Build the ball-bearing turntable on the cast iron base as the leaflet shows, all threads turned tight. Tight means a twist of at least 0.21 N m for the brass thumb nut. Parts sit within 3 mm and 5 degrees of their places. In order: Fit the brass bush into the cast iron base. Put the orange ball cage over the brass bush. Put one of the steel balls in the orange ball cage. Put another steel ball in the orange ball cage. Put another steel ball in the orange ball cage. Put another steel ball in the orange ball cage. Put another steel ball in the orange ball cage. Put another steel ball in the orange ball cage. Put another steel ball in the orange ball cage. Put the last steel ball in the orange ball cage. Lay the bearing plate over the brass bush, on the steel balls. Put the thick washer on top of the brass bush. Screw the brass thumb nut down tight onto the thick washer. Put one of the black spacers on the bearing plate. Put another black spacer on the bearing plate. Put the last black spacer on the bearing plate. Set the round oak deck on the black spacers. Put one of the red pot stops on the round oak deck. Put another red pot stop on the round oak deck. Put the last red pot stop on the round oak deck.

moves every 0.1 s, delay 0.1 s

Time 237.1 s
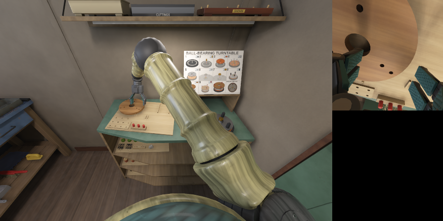C539 R441637438496593465599500489093e485528361

R499513500
R500506500
R500502499
hold
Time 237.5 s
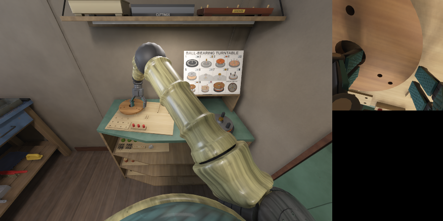C539 R441643438496593464599500489093e485531362

R500500500500500501460
R500500500500500500460
R500500500500500500460
R499500499500500500490
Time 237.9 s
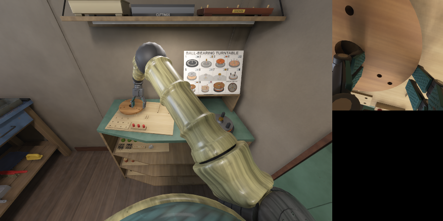C539 R441643438496593464599500489080e485531362

R500500499500500500490
R500500500500500500490
hold
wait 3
R500490499e497495496
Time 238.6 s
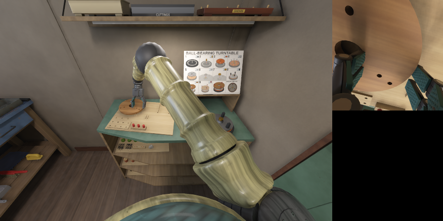C539 R441643438496593464599500489080e485531362

R500481499
R502476497
R508477494
R517481489500502501500
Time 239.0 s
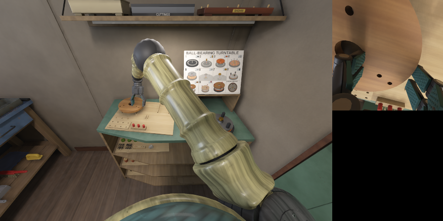C539 R442637438497593464599499489080e484527360

R525484484500503501500
R534487478500503501500
R540488473500504500500
R544491471500504500500
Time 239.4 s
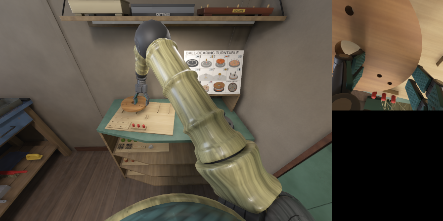C539 R452631431495593465599500485080e490514355

R545493471500504501500
R545494470499504501500e521469486
R545494470499504500500
R545494471500504500500
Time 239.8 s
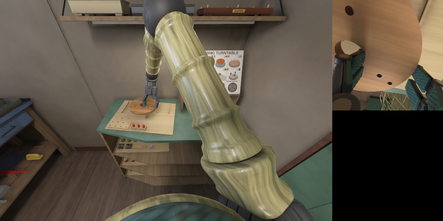C539 R472628418492593465598501479080e499498348

R546494471500504500500
R547494471500504500500
R546495472500504500500
R546495473500504500500
